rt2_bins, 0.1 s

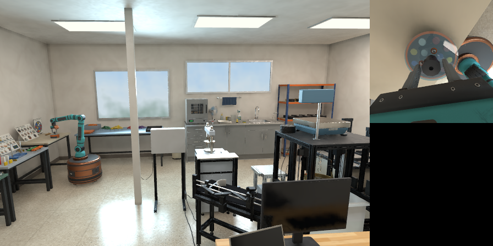R 486 -185 107, 0 0 -100, -92 -40 0, 54. Base. Camera -508 4426 897, -33 -93 -16, -94 33 -1

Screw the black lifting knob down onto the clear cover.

0 127 128 128 128 127 132 130 128 128 128
